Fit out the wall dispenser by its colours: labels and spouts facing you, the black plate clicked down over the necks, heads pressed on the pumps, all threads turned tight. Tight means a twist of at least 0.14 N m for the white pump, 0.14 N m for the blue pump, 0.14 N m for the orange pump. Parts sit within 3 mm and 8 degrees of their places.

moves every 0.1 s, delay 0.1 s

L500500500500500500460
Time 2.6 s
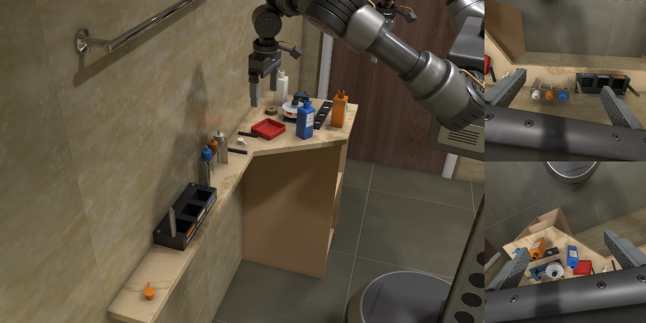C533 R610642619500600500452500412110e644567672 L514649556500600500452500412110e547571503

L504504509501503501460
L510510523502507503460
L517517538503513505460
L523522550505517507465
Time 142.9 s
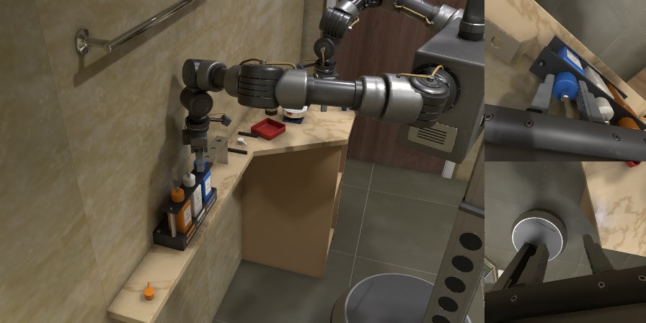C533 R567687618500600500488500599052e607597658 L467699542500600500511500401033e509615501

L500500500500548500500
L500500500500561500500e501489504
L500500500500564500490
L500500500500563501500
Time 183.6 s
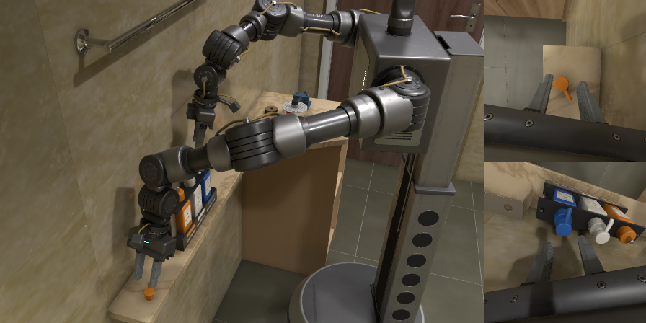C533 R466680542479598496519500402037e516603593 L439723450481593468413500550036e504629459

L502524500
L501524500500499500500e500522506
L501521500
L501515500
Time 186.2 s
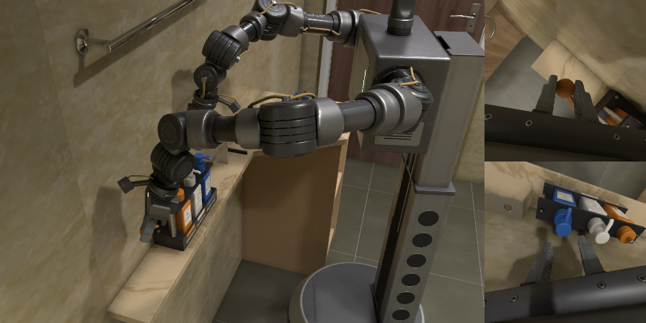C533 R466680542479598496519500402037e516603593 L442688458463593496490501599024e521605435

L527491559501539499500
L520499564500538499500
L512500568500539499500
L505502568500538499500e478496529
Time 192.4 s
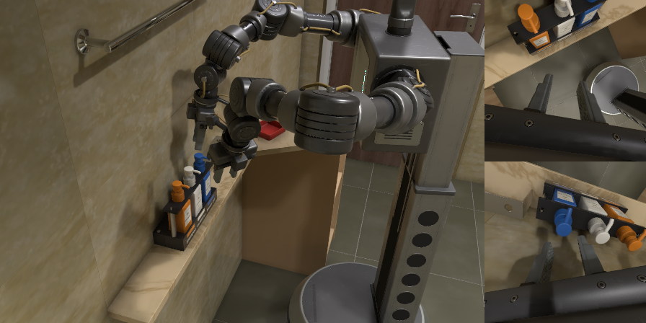C533 R466680542479598496519500402037e516603593 L487677496480593531585500553037e534597425

hold
R511490496
R523480492
R536469488e508468504
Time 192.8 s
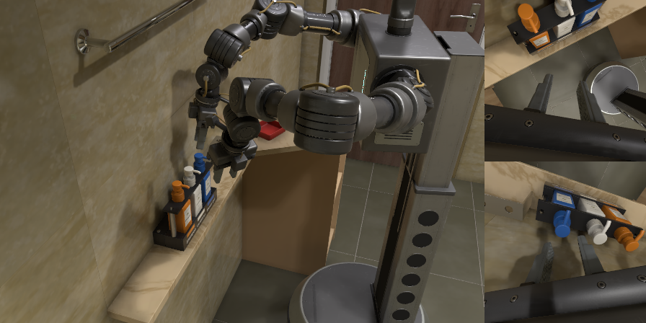C533 R468678541479598496519500402037e516602593 L487677496480593531585500553037e534596425

R543465486e513461501
R541467487e515462498
R533475489
R518486494
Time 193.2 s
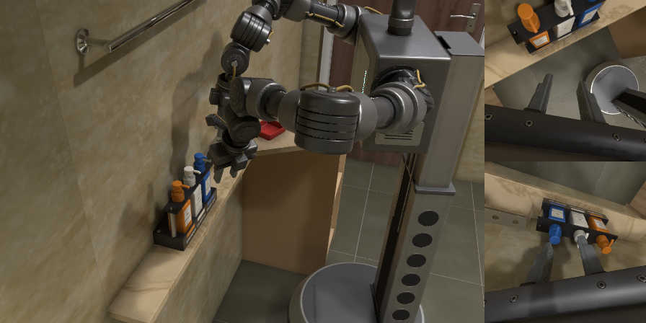C533 R484665536478598496519500402037e520588595 L488677496480593532585500553037e534597425

hold
R500500501
hold
hold
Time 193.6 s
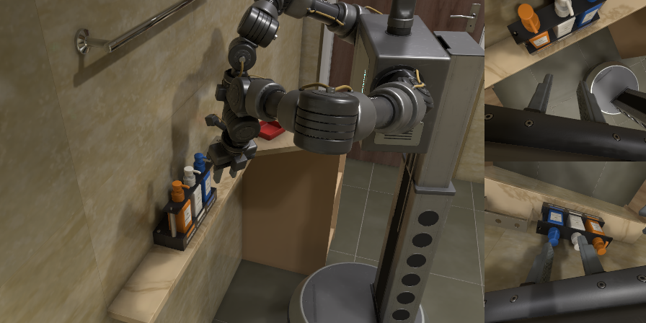C533 R487663535479598496519500402037e522585594 L487677496480593531585500553037e534597425

L501499500
hold
hold
hold
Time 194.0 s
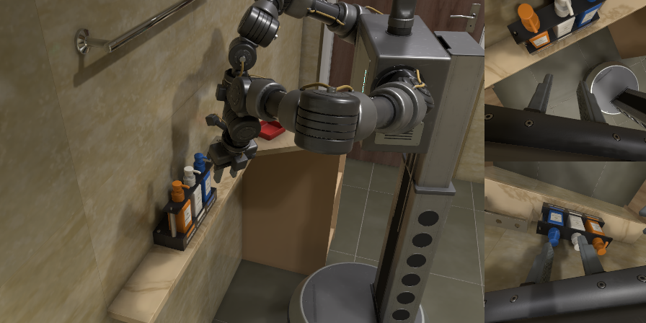C533 R487663535479598496519500402037e522585594 L487677496480593531585500553037e534596425

hold
hold
hold
hold
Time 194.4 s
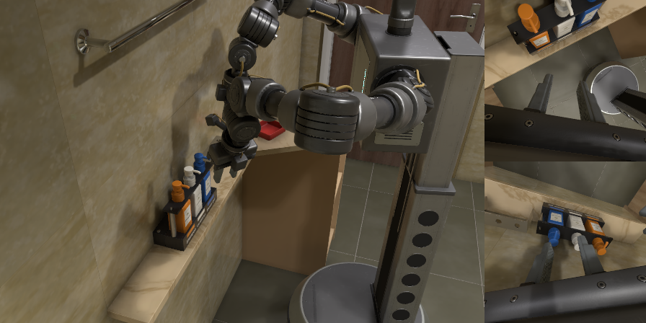C533 R487663535479598496519500402037e522585594 L487677496480593531585500553037e534596425

hold
hold
hold
hold
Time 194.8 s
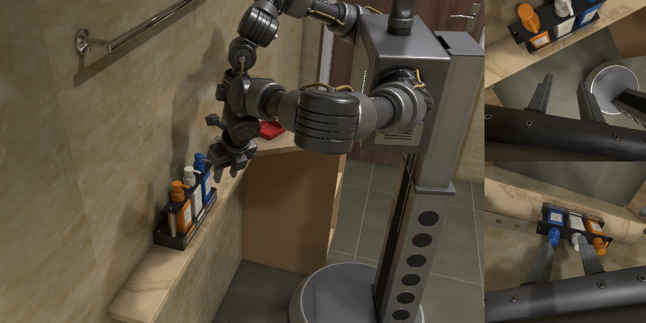C533 R487663535479598496519500402037e522585594 L487677496480593531585500553037e534596425

done
